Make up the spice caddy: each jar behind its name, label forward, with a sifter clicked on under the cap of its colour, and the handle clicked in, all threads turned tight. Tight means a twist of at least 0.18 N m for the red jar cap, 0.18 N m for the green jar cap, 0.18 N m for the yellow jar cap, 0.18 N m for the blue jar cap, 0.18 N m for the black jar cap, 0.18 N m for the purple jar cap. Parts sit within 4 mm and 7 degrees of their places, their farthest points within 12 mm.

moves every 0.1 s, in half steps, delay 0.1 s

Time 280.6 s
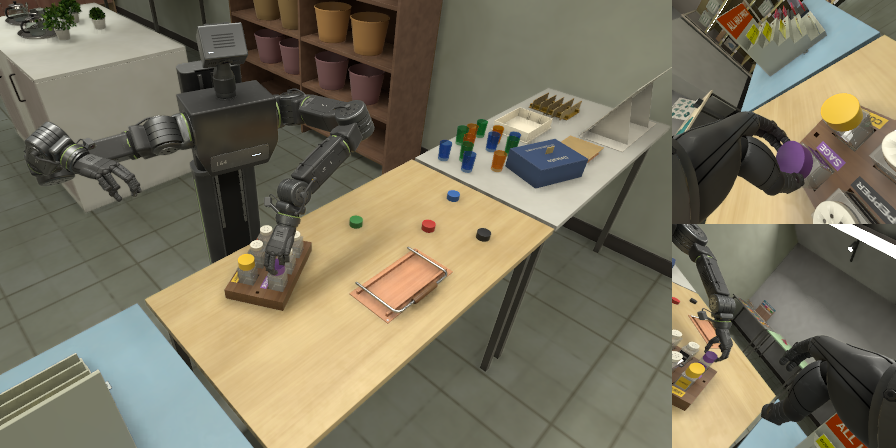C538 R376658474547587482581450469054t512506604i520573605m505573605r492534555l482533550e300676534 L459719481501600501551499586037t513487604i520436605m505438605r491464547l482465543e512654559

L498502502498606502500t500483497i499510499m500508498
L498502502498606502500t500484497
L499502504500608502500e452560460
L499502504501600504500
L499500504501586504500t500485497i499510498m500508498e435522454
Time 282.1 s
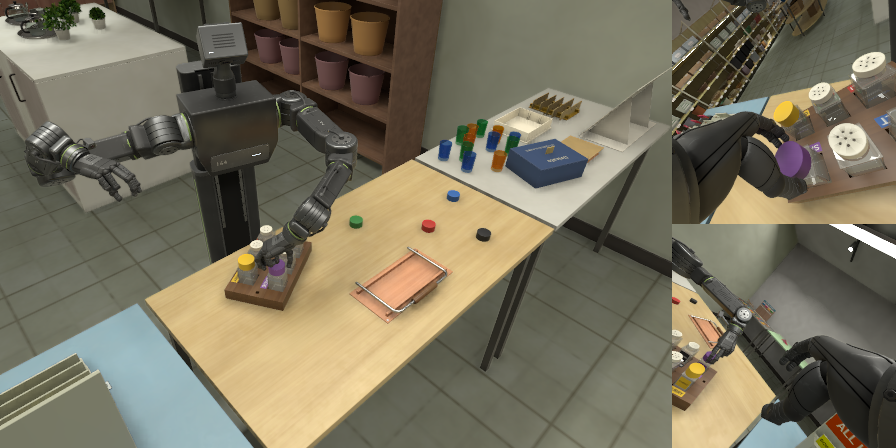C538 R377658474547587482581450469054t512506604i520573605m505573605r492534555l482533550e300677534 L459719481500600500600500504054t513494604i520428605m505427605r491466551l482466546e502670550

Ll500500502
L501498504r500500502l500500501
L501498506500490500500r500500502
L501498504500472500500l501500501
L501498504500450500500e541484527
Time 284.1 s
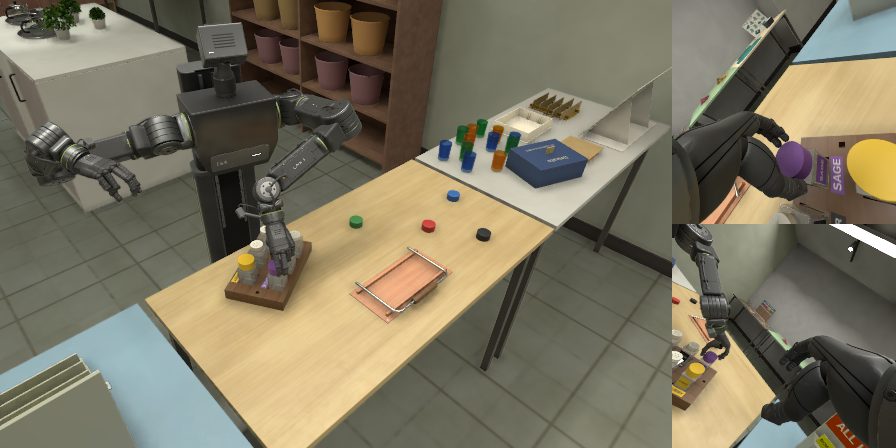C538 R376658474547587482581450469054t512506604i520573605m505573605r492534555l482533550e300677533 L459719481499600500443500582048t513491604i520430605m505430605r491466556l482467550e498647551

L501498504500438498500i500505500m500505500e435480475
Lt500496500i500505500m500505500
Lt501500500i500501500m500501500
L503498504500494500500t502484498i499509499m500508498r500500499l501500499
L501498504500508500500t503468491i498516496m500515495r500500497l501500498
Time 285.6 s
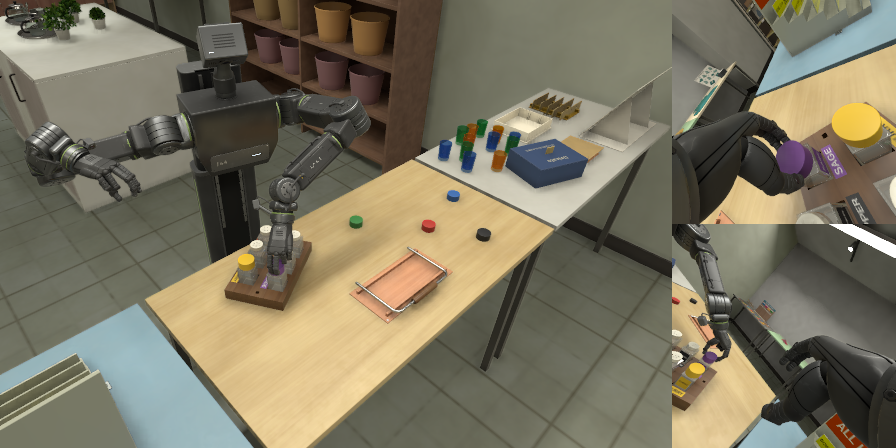C538 R376658474547587482581450469054t512506604i520573605m505573605r492534555l482533550e300677534 L459719481501600501524499597038t513488604i520436605m505438605r492467549l482466544e509648558

L500500502498606502500t500482496i499510498m500508498r500499499l500499500
L500500502498606502500t501474494i499515498m500512497r500499499
L500500502500606502500t501472493i499516497m500513496l500499499
L501498504500606502500t501473493i498515497r500499499
L499498506500606502500t501477494i498513497m500511497
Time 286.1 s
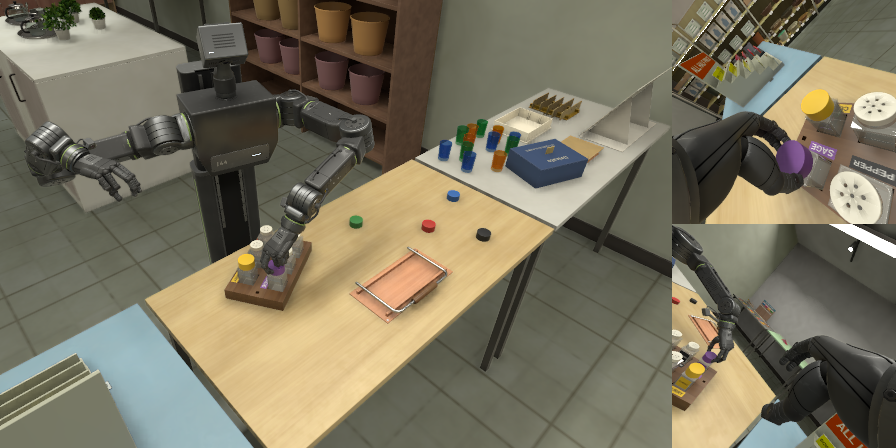C538 R377658474547587482581450469054t512506604i520573605m505573605r492534555l482533550e300677534 L459719481501600500586499551036t512486604i520437605m505438605r492465548l482465543e512665558

L499498506499600504500t501481496i498511498m500509498r500499499
L499498506498586502500t501484497i499510498m500508498e440526456
L499500504500562502500t500486498i499508499m500506499
L499498504500536500500t500488498i499507499
Lt500489498m500505499
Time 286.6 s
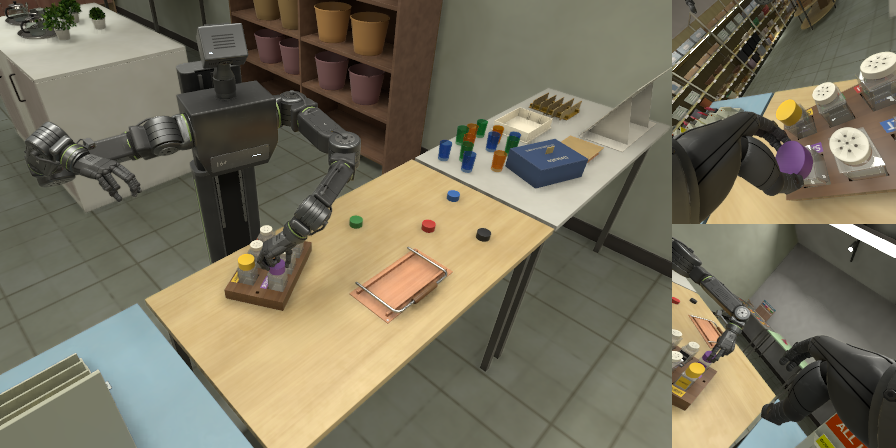C538 R376658474547587482581450469054t512506604i520573605m505573605r492534555l482533550e300677533 L458719481499600500600501506037t512487604i520437605m505438605r492464547l482465543e503671551

hold
Lt501485498i499508499m500506499
Lt501481497i499510498m500508498
Lt501484498i499508499m500507499
Lt500495500i500503500m500502500
Lt500501500i500499500m500499500
L503500504t500502500i500499500m500499500
Lt500502500i500498500m500498500
Lt500502500i500497500m500497500
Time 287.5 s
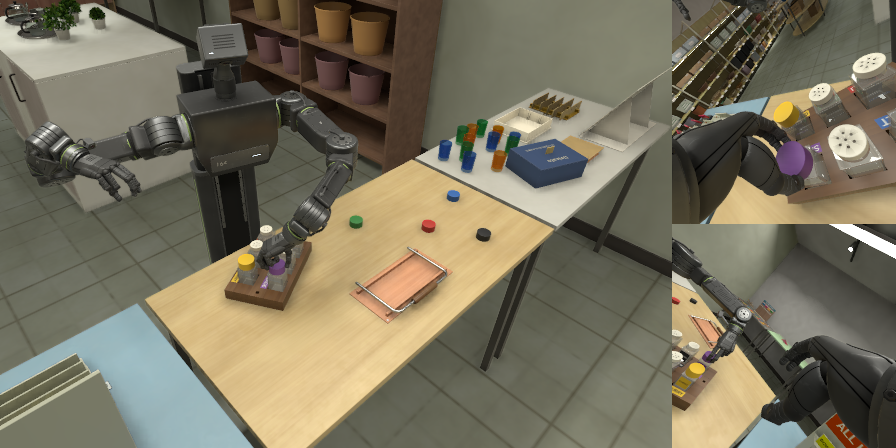C538 R377658474547587482581450469054t512506604i520573605m505573605r492534555l482533550e300677533 L459719481500600500600500504042t512490605i520435606m505436606r492464547l482465543e502671550

Lt500505500i500494500m500492500r500501501l500500501
Li500493500m500492500r500502503l501502502
Lt501503500r500501505l500502504
Ll500501503
Lr500500502
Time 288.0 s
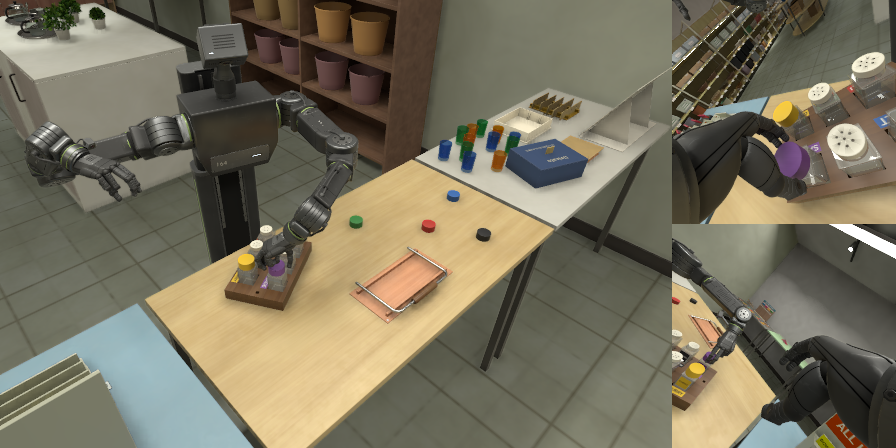C538 R377658474547587482581450469054t512506604i520573605m505573605r492534555l482533550e300677533 L459719481500600500600500504054t513494605i520427606m505428606r492466551l482467546e502671551

Lr500500502l500500501
L500498502500498500500t500499500l500500501
L500498502500482500500r500500502l500500501
L500498502500462500500r500500502l501500501
L501498504498436500500r500500502l501500503
Re500498500 L501498504498418500500l501500502e555470539
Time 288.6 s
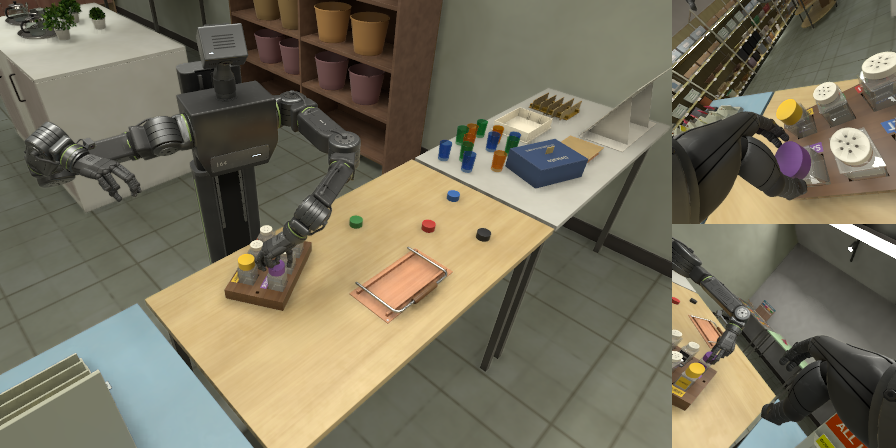C538 R376658474547587482581450469054t512506604i520573605m505573605r492534555l482533550e300677533 L459719481500600500598499521054t513494605i520427606m505428606r492466555l482467549e506670553

L501498504498404500500
L501498504498398502500
L501498504498396502500i500501500e516414522
L501498504498396502500
L501496504498396502500
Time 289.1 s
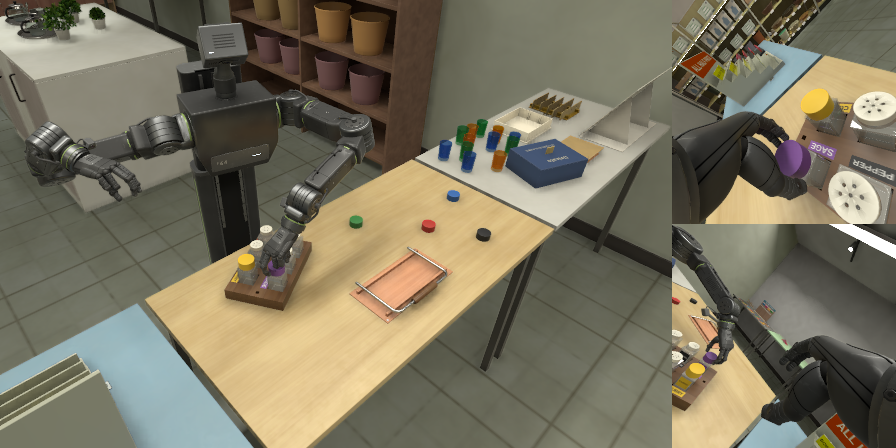C538 R377658474547587482581450469054t512506604i520573605m505573605r492534555l482533550e300677534 L459719481502600500562499579053t513494605i520428606m505428606r492466555l483467550e513656559

L501498504498396502500
L500498502498396502500
L500496502498394502500e466488478
L502496500496394503500
L502496500496392501500
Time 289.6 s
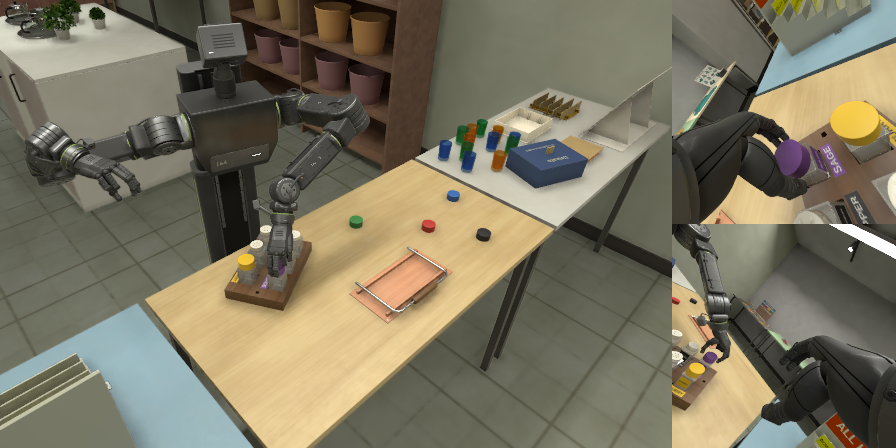C538 R377658474547587482581450469054t512506604i520573605m505573605r492534555l482533550e300677533 L459719481500600501488499599053t513494605i520428606m505428606r492466555l483467550e506646556

L502496502498394500500e438500460
L500498502498396498500t500498500i500501500m500503500e424492458
L499496504500408498500t500492500i500507500m500508500
L501498504500424498500t500490500i500510500m500505500
L501498504500450500500t500496500i500504500m500505500e458500481
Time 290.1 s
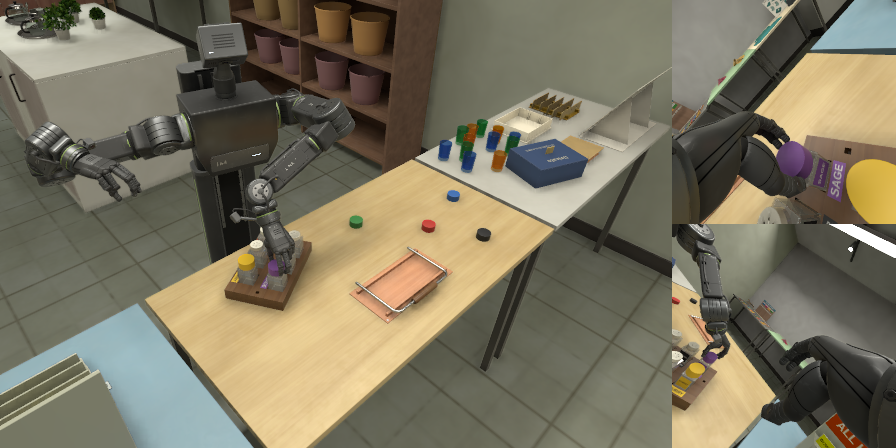C538 R376658474547587482581450469054t512506604i520573605m505573605r492534555l482533550e300677533 L459719481500600500434500575042t513488605i520434606m505433606r492466555l483467550e494646549

Lt500501500i500501500m500501500
Lt502484497i499508498m500508497r500500499l500500499
L500498502500500500500t504467490i498517496m500515495r500500497l500500498
L500498502500518500500t505457483i497522494m500520493
L500498502500538500500t505461485m500518494l500500498
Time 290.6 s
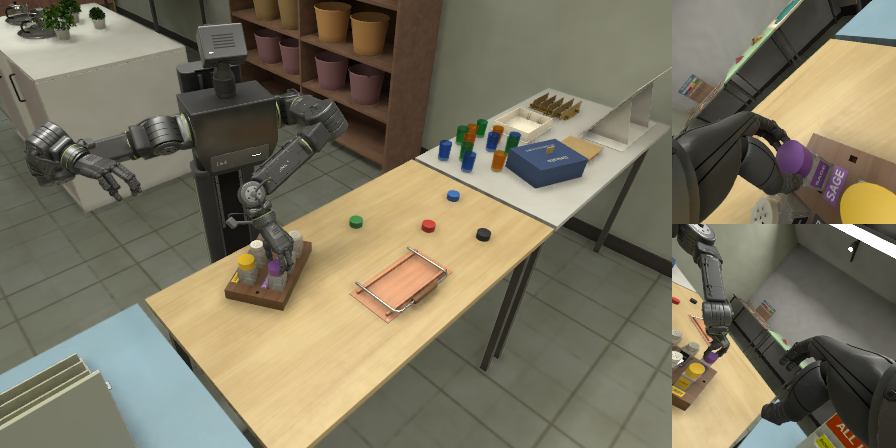C538 R376658474547587482581450469054t512506604i520573605m505573605r492534555l482533550e300677533 L459719481500600500430500571036t512485604i520436605m505437605r492466553l482467548e491646548

L500498502500564500500t505463486m500519494r500500498l500500498
L501498504500582500500t504469490i498518496m500515495r500500498e556498529
L501500504500596500500t502476494i499514497m500512497r500500498l500500498
L500500502500602500500t500483496i500511498m500508498r500500498e571524536
L498500502500604500500t499487498i500508499m500506499r500500498l500499498
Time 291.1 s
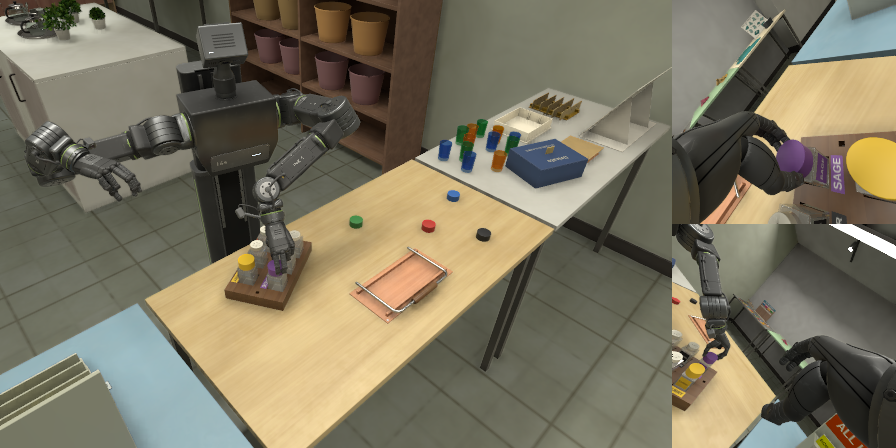C538 R377658474547587482581450469054t512506604i520573605m505573605r492534555l482533550e300677533 L459719481501600501474499597037t513486605i520436605m505437605r492466550l482467545e502646554

L498500502498604502500t499490498i499506499m500504499r500500498
L499498504498606502500t499492499m500503500r500499498
L500500502498606502500t500490498m500504499l500499499
L500498502498604500500t500484498i499510499m500507499
L500500502498604500500t501476494i499514497m500511497r499499500
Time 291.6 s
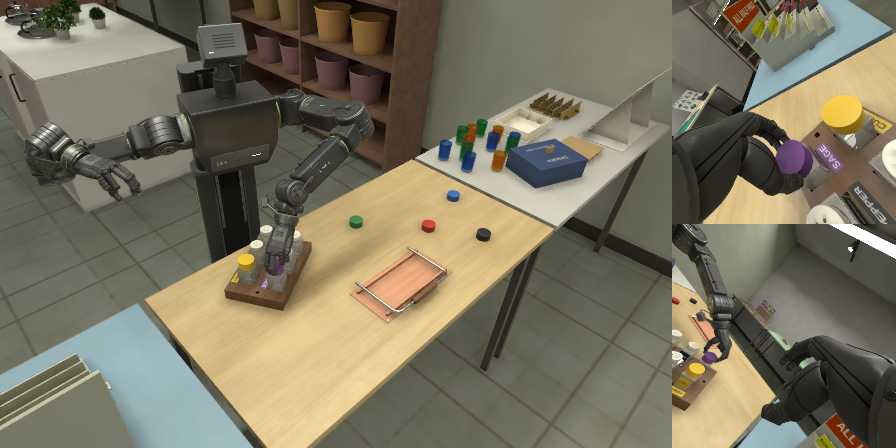C538 R376658474547587482581450469054t512506604i520573605m505573605r492534555l482533550e300677534 L459719481501600501545499589038t512487604i520435605m505437605r492465548l482465543e512653559

L501498504498604502500t501471492i499517497m500514496
L501500504500606502500t501472492i498516497m500513496r499499499
L501500504500608502500t501475493i498515497r500499499
L499500506500606502500t501478495i498512498m500510498e446546459
L499498506498594502500t501482496i499511498m500508498
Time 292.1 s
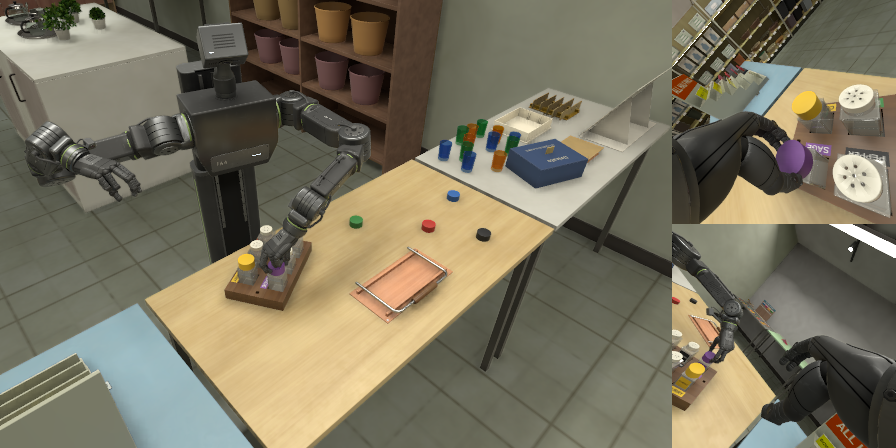C538 R377658474547587482581450469054t512506604i520573605m505573605r492534555l482533550e300677534 L459719481500600501592499538037t511486604i520436605m505437605r491464547l482465543e509669555

L499498506498576502500t501485498i499509499m500507499
L499498504498550500500t501489498i499507499m500506499
Lt501490498i499506499m500504499
Lt500490498
Lt500487498i499507499m500505499
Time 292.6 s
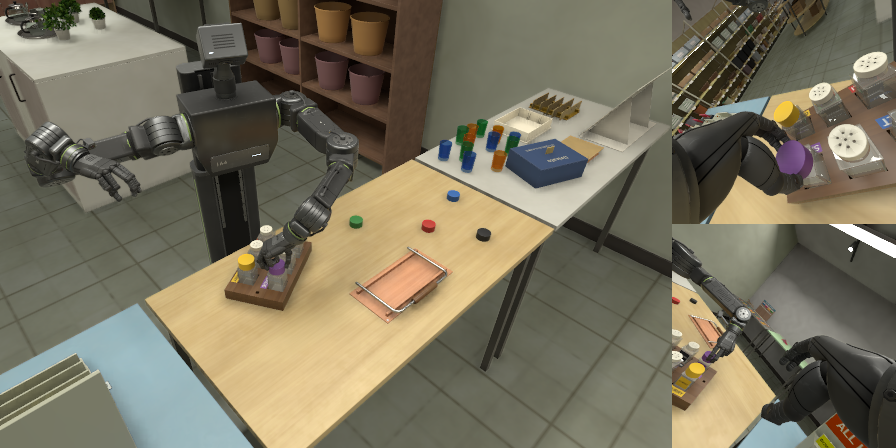C538 R377658474547587482581450469054t512506604i520573605m505573605r492534555l482533550e300677533 L458719481499600500600501504038t512487604i520436605m505437605r492464547l482465543e502671551

Lt501480496i499511498m500508498
Lt502473493i499514497m500512497
Lt501486498i499507499m500506499
Lt500501500i499500500m500499500
Lt500502500i500499500
Lt500502500i500498500m500498500
Lt500502500i500498500m500498500
Lt500502500i500497500m500497500
Lt501505500i500494500m500493500r500502502l500500501
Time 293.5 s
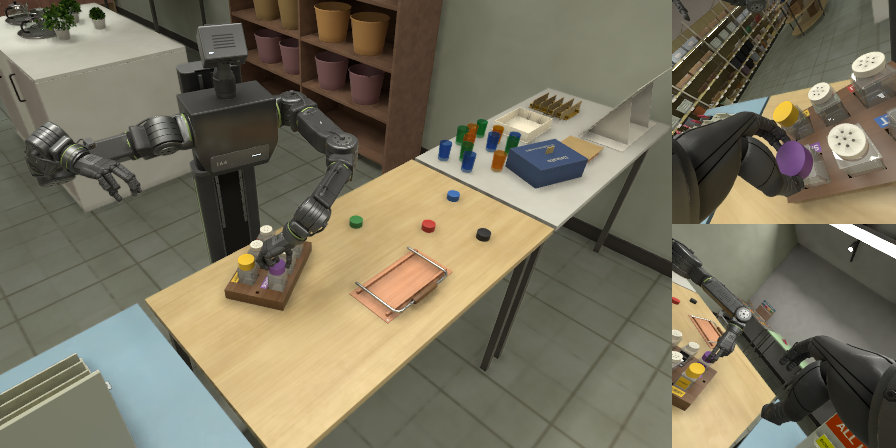C538 R377658474547587482581450469054t512506604i520573605m505573605r492534555l482533550e300677533 L459719481500600500600500504043t511490604i520434605m505435605r492464547l482465543e502671551

Lt501504500r500502503l501502503
Lm501495500r500501505l500502504
Lr500501504l500501502
Ll500500501
Lr500500502l500500501
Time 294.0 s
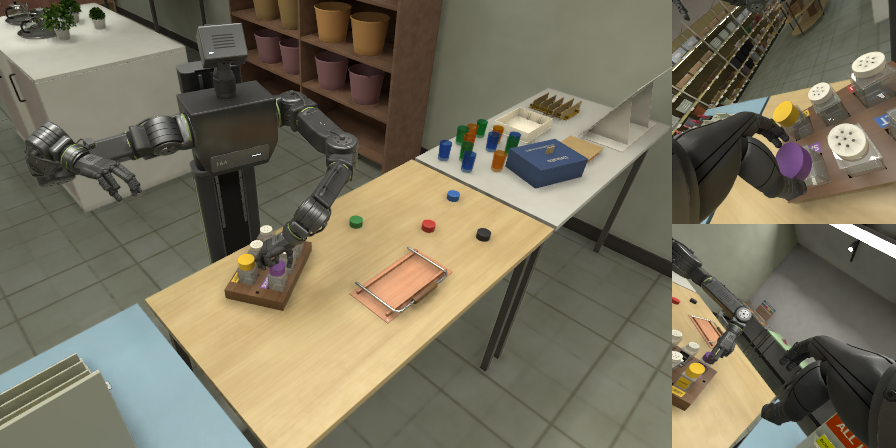C538 R377658474547587482581450469054t512506604i520573605m505573605r492534555l482533550e300677533 L458719481500600500600500504054t512494604i520428605m505428605r492466553l482467547e502671551

L501500504500490500500r500500502
L501500504500474500500l500500501
L502500502500450500500r500500502l501500501e539482526
L502498502500426500500l501500501
L502498502500408500500l500500501
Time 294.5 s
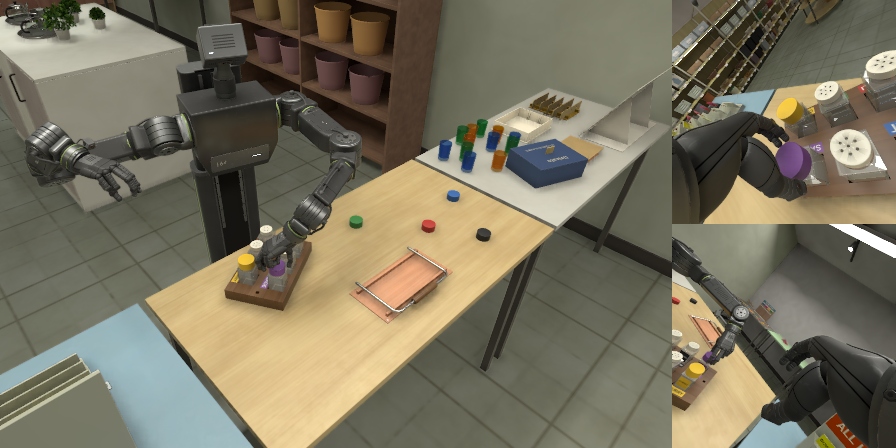C538 R377658474547587482581450469054t512506604i520573605m505573605r492534555l482533550e300677533 L459719481501600500597499526054t512494604i520428605m506428605r492466555l482467548e507669554

L501496504498400502500l500500502
L501498504498396502500
L501498504498396502500e501398516
L501498504498396502500
L501496504498396502500e459394495
